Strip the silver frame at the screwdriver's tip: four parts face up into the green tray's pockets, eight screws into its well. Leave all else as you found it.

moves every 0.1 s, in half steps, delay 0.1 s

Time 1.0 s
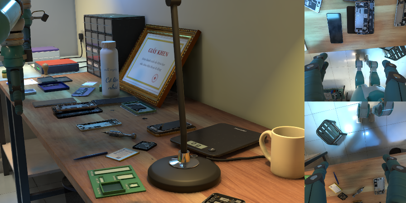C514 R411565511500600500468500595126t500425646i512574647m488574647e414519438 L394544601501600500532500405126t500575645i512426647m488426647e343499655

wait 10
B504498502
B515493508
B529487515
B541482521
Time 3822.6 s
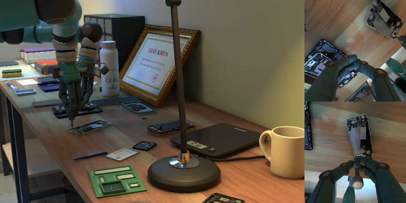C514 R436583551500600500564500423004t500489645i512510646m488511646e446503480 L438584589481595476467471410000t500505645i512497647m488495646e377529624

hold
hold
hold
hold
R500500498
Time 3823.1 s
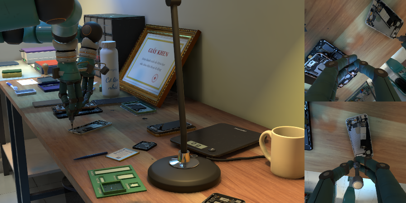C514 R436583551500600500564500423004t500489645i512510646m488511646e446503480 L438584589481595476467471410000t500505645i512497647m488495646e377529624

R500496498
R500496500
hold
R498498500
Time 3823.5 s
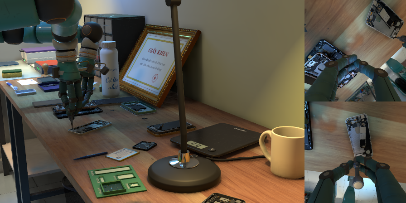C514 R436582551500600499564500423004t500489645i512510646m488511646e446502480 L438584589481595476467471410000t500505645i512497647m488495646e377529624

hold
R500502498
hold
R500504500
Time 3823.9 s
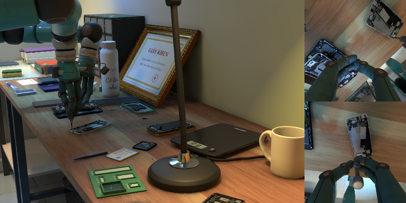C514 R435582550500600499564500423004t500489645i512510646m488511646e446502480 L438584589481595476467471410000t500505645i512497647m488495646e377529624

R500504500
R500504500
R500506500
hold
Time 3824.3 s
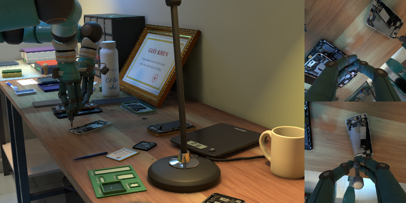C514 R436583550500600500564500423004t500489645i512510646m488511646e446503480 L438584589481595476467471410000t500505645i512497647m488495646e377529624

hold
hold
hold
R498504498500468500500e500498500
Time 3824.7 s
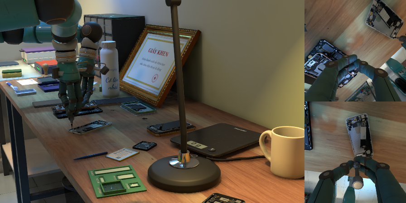C514 R436583551500600500564500423004t500489645i512510646m488511646e446503480 L438584589481595476467471410000t500505645i512497647m488495646e377529624

R497504496500434500500
R497504496500412500500
R497504496498398500500e501504496
R499504496498392500500
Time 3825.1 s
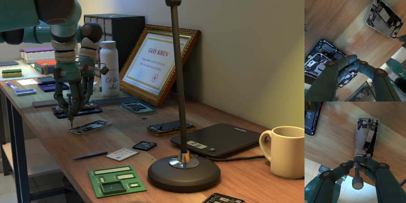C514 R435583550500600500592500462004t500489645i512510646m488511646e446503479 L438584589481595476467471410000t500505645i512497647m488495646e377529624

R499504496498390500500e501504496
R499504496500388502500
R499504496500388502500e501504494
R501504496498390500500
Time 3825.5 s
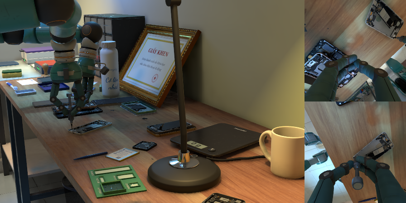C514 R435583550500600500592500540004t500489645i512510646m488511646e446504478 L438584589481595476467471410000t500505645i512497647m488495646e377529624

R501504496498390500500
R502504498500390500500e501506496
R504504497500390500500
R504504497498390500500
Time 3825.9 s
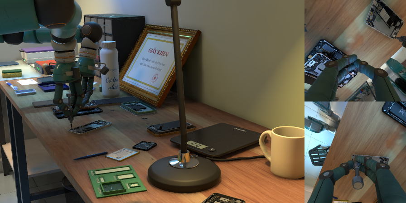C514 R435583549500600500535500594004t500489645i512510646m488511646e447505478 L438584589481595476467471410000t500505645i512497647m488495646e377529624

R504504497498396500500e500502500
R502504500500434500500
R502504500500474500500
hold
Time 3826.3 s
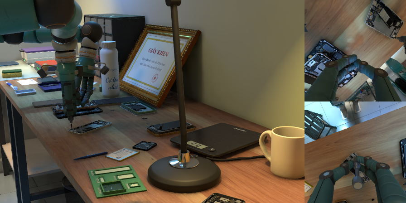C514 R436583549500600500478500598004t500489645i512510646m488511646e447505477 L438584589481595476467471410000t500505645i512497647m488495646e377529624

hold
R500500498
R500494498
hold
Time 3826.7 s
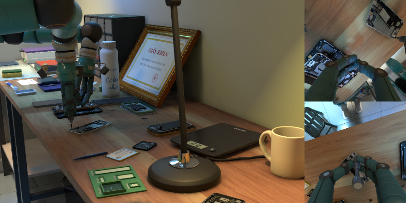C514 R436582549500600500476500597004t500489645i512510646m488511646e447505477 L438584589481595476467471410000t500505645i512497647m488495646e377529624

R502496502
R500500502
R500504502
hold
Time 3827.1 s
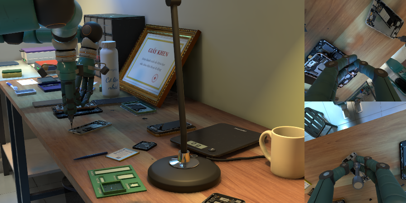C514 R436582549500600500476500597004t500489645i512510646m488511646e447505477 L438584589481595476467471410000t500505645i512497647m488495646e377529624

R500504500
R500504500
hold
hold
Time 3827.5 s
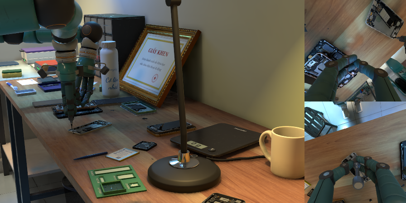C514 R436583549500600500476500597004t500489645i512510646m488511646e447505477 L438584589481595476467471410000t500505645i512497647m488495646e377529624

hold
R502504500500472500500
R502504500500442500500
R502504500498420500500
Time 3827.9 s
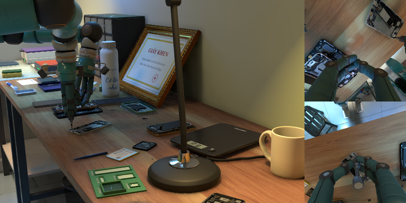C514 R436583549500600500463500593004t500489645i512510646m488511646e447506477 L438584589481595476467471410000t500505645i512497647m488495646e377529624

R502504500498408500500e500502502
R502506500498402500500
R502506500500402500500
R500504502500400500500e500502500
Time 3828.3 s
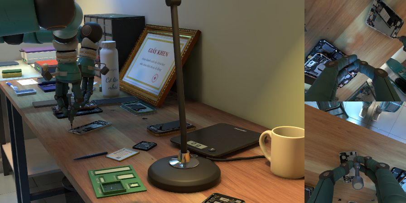C514 R436583549500600500413500550004t500489645i512510646m488511646e447507477 L438584589481595476467471410000t500505645i512497647m488495646e377529624

R500506500498406500500
R500506500498440500500
hold
hold
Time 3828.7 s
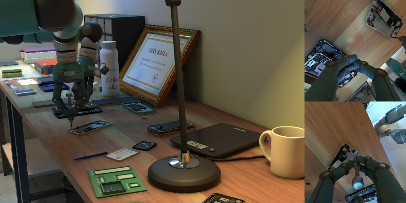C514 R436583550500600500400500500004t500489645i512510646m488511646e447507478 L438584589481595476467471410000t500505645i512497647m488495646e377529624

hold
hold
R500500500
R500496500
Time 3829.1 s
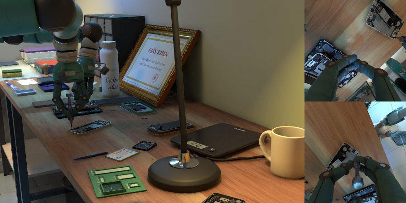C514 R436583550500600500400500499004t500489645i512510646m488511646e447507478 L438584589481595476467471410000t500505645i512497647m488495646e377529624

R502496500
hold
R500500498
R500502500
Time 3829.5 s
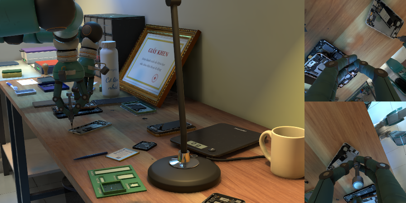C514 R437582549500600500400500499004t500489645i512510646m488511646e447506478 L438584589481595476467471410000t500505645i512497647m488495646e377529624

R500504500
R500504500
R500504500
R500504500
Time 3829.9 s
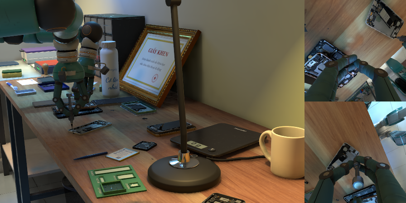C514 R437582549500600500400500499004t500489645i512510646m488511646e447507478 L438584589481595476467471410000t500505645i512497647m488495646e377529624

hold
hold
hold
hold
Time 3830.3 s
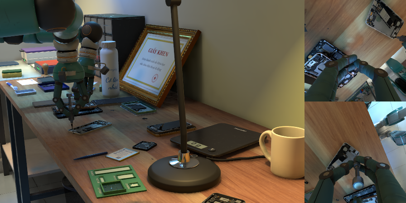C514 R437583550500600500400500499004t500489645i512510646m488511646e447507478 L438584589481595476467471410000t500505645i512497647m488495646e377529624

R500500498
R500496498
R498496500
hold
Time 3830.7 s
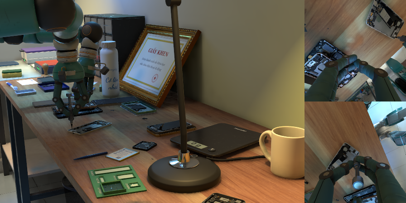C514 R437582549500600500400500499004t500489645i512510646m488511646e447507478 L438584589481595476467471410000t500505645i512497647m488495646e377529624

hold
R500502500
R500504500
R500504500
R500504500
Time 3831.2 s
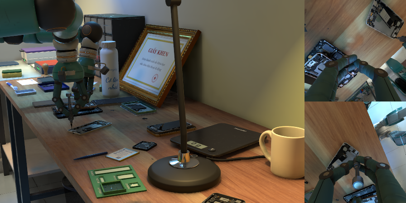C514 R436582549500600500400500499004t500489645i512510646m488511646e447507478 L438584589481595476467471410000t500505645i512497647m488495646e377529624

hold
hold
hold
hold
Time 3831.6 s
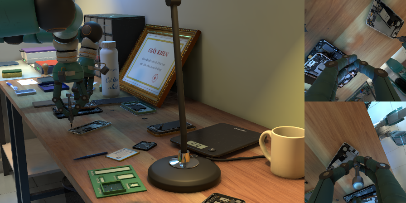C514 R436582549500600500400500499004t500489645i512510646m488511646e447507478 L438584589481595476467471410000t500505645i512497647m488495646e377529624

hold
hold
hold
hold
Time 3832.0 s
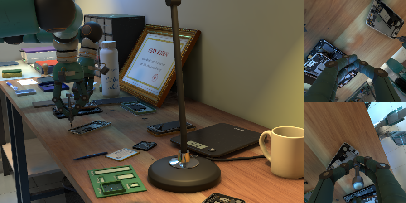C514 R436582550500600500400500499004t500489645i512510646m488511646e447507478 L438584589481595476467471410000t500505645i512497647m488495646e377529624

hold
hold
hold
R500500500
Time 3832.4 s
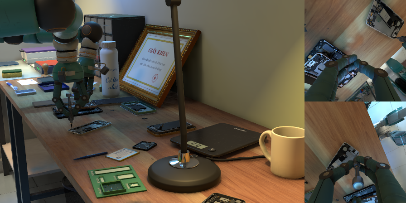C514 R436582550500600500400500499004t500489645i512510646m488511646e447507478 L438584589481595476467471410000t500505645i512497647m488495646e377529624

R500496498
hold
hold
R502500498
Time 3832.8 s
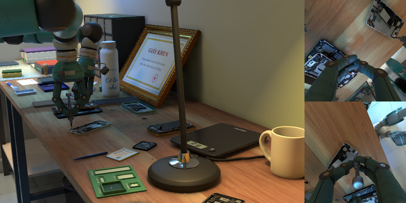C514 R436582549500600500400500499004t500489645i512510646m488511646e447507477 L438584589481595476467471410000t500505645i512497647m488495646e377529624

R502502498
R500504500
R500504500
R500504500
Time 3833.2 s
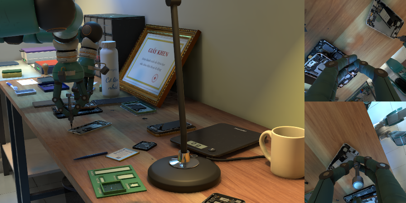C514 R436583549500600500400500499004t500489645i512510646m488511646e447507477 L438584589481595476467471410000t500505645i512497647m488495646e377529624

R500504500
hold
hold
hold
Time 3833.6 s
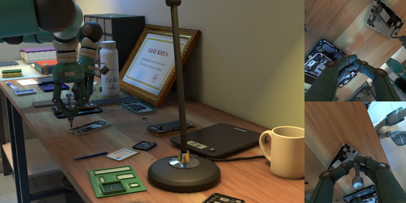C514 R436583549500600500400500499004t500489645i512510646m488511646e447507477 L438584589481595476467471410000t500505645i512497647m488495646e377529624

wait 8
R500498500
R500494500
hold
hold
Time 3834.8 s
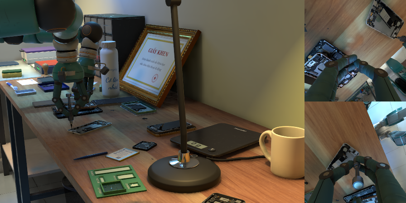C514 R437582549500600500400500499004t500489645i512510646m488511646e447507477 L438584589481595476467471410000t500505645i512497647m488495646e377529624

hold
R500502500
R500504500
R500506500
hold
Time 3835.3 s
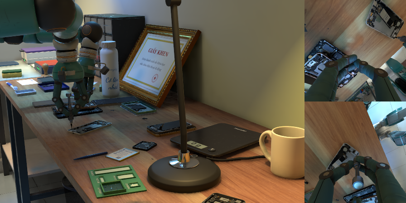C514 R436583549500600500400500499004t500489645i512510646m488511646e447507477 L438584589481595476467471410000t500505645i512497647m488495646e377529624

R500504500
hold
hold
R500498500
R500494500
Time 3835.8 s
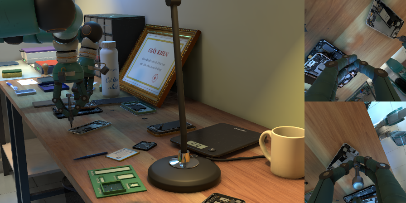C514 R436583549500600500400500499004t500489645i512510646m488511646e447507477 L438584589481595476467471410000t500505645i512497647m488495646e377529624

hold
hold
hold
R500502502
R500504502
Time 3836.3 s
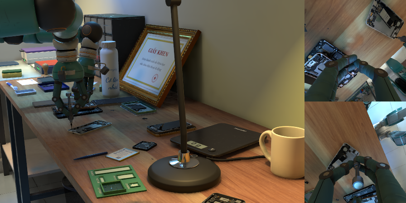C514 R436582549500600500400500499004t500489645i512510646m488511646e447507477 L438584589481595476467471410000t500505645i512497647m488495646e377529624

R498504500
R500504500
R500506500
hold
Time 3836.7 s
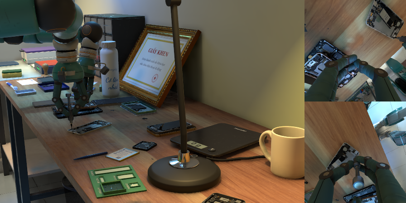C514 R437583549500600500400500499004t500489645i512510646m488511646e447507478 L438584589481595476467471410000t500505645i512497647m488495646e377529624

hold
hold
hold
hold
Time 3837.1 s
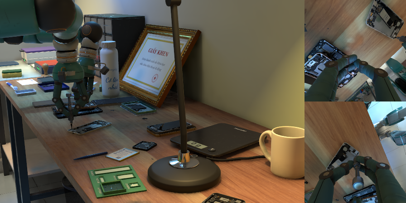C514 R436583550500600500400500499004t500489645i512510646m488511646e447507478 L438584589481595476467471410000t500505645i512497647m488495646e377529624

R500500498
R500494498
hold
hold
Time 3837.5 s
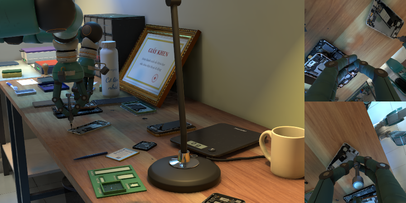C514 R436582549500600500400500499004t500489645i512510646m488511646e447507477 L438584589481595476467471410000t500505645i512497647m488495646e377529624

hold
R500502500
R500504500e500496500
R500506500e500498500
Re500498500
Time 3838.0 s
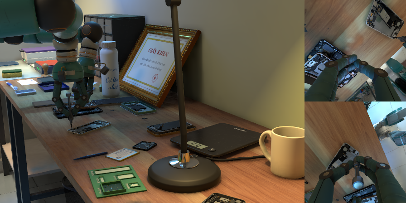C514 R436582549500600500400500499004t500489645i512510646m488511646e447507478 L438584589481595476467471410000t500505645i512497647m488495646e377529624

R500504500
hold
hold
hold
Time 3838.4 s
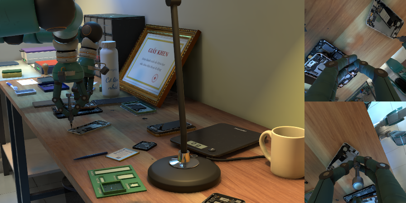C514 R436582549500600500400500499004t500489645i512510646m488511646e447506478 L438584589481595476467471410000t500505645i512497647m488495646e377529624

hold
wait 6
Ri500486494
hold
R500504498500486500500
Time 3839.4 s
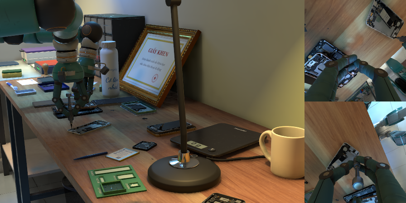C514 R436582549500600500400500499004t500489645i512510646m488511646e447506478 L438584589481595476467471410000t500505645i512497647m488495646e377529624

R500504500500460500500
R500504500500434500500
R498504502498414500500e500500500
R498504502498404500500
